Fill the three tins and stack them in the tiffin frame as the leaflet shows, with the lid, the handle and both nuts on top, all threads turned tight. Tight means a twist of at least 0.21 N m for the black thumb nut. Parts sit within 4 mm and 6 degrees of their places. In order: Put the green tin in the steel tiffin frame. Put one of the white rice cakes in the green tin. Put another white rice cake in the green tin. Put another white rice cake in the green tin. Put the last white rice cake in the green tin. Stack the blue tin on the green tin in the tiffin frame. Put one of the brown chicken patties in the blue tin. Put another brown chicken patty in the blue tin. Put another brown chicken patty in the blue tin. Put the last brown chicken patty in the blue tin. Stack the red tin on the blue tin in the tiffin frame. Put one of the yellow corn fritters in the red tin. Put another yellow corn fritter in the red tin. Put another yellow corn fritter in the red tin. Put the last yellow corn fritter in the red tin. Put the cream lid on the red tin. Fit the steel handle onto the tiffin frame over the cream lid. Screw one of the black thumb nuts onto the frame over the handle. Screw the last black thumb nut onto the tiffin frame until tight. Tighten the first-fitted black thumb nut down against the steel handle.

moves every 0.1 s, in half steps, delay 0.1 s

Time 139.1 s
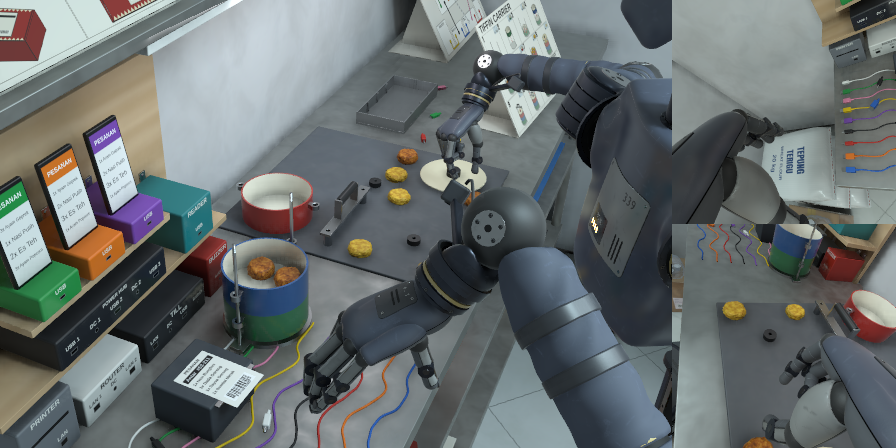C534 R565713618515594470411500455021t515521624i516571625m506544569r490541561l479541555e639659600 L507651401500600500600500507096t515512623i521394624m504394625r487393622l472396602e570645345

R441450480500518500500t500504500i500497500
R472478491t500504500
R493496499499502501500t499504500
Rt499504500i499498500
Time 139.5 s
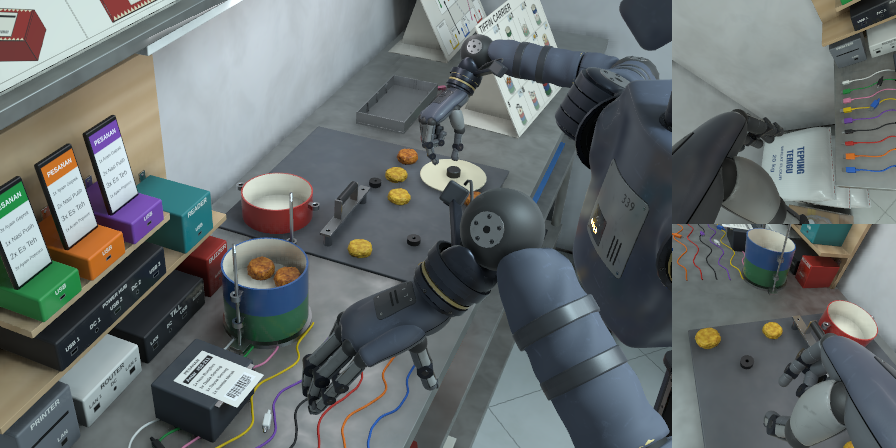C534 R556707615513594469407500462015t515526624i516569625m506543574r490540566l479539560e638658601 L506651400500600500600500507096t515512623i521394624m504394625r487393622l472396602e570645345

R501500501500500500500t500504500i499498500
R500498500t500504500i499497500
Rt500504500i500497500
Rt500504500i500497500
